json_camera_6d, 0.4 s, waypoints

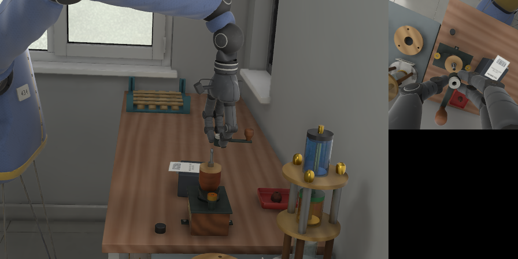R 68 21 1503, -6 94 34, -38 -34 86, 16, tips 0 -20 176, 15 19 177, -15 18 178. Base. Camera 737, 6 -95 -31
{"arm": {"position": [0.068, 0.021, 1.503], "rotation": [-0.921, 0.078, -0.382, -0.385, -0.340, 0.858], "gripper": 0.016, "thumb": [0.000, -0.020, 0.176], "index": [0.015, 0.019, 0.177], "middle": [-0.015, 0.018, 0.178]}, "base": [0.000, 0.000, 0.000]}

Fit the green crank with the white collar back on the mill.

{"arm": {"position": [0.055, 0.024, 1.498], "rotation": [-0.920, 0.099, -0.379, -0.389, -0.343, 0.855], "gripper": 0.001, "thumb": [0.000, -0.007, 0.170], "index": [0.015, 0.009, 0.174], "middle": [-0.015, 0.006, 0.173]}, "base": [0.000, 0.000, 0.000]}
